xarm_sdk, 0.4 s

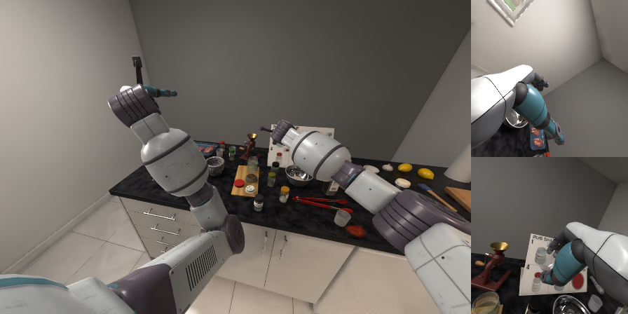R 994 112 1190, 54 20 -82, 84 -20 50, 48, tips 22 23 154, 30 92 155, 6 91 154. L 608 542 1457, 98 15 -11, 15 -99 5, 119, tips 21 14 152, 30 -130 154, 6 -130 154. Base. Camera 134 33 1556, 80 31 -51, 37 -93 0
right.set_servo_cartesian([994.3, 112.1, 1189.8, 148.3, -16.1, 86.0])
right.set_gripper_position(345)
right.move_thumb(21.7, 22.8, 153.7)
right.move_index(29.8, 91.9, 154.7)
right.move_middle(5.9, 91.0, 154.4)
left.set_servo_cartesian([608.0, 542.2, 1456.9, 156.1, -83.1, 32.5])
left.set_gripper_position(850)
left.move_thumb(21.4, 13.5, 151.9)
left.move_index(29.9, -129.6, 153.6)
left.move_middle(5.8, -130.1, 154.5)
base.move(0.0, 0.0, 0.0)

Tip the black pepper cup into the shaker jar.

right.set_servo_cartesian([906.0, 79.9, 1225.8, 154.2, -26.6, 78.6])
right.set_gripper_position(323)
right.move_thumb(22.2, 25.4, 153.4)
right.move_index(29.7, 90.3, 154.5)
right.move_middle(6.0, 90.4, 154.5)
left.set_servo_cartesian([608.0, 542.2, 1456.6, 156.4, -83.1, 32.3])
